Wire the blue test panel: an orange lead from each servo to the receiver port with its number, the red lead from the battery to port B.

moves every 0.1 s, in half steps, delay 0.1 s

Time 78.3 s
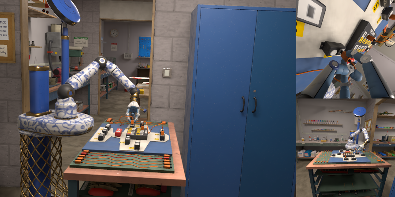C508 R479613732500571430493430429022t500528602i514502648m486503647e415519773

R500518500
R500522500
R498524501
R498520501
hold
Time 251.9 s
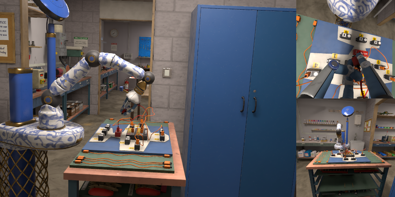C508 R466583659444582509533513593044t500528602i518533656m492523653e423508658

R428518453440516531500
R430524451439514529500
R431532453436514526500
R436542456435512524500
R443552461437508520500
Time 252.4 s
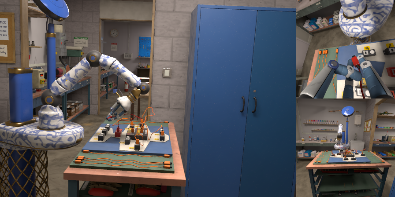C508 R445589644422559478536571561044t500528602i518533656m492523653e425511666

R452564467438506519500
R461572475446504516500
R473578483456502512500
R484576490468500508500e539576533
R492572496478500505500
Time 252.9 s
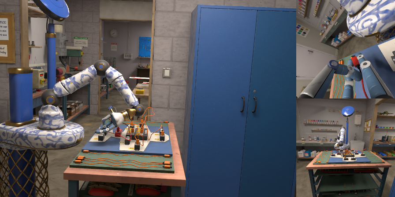C508 R435606637414531460525595519044t500528602i518533656m492523653e436528675

R497560500488500502500
R499546498
R499530498
R499518498
R500510500
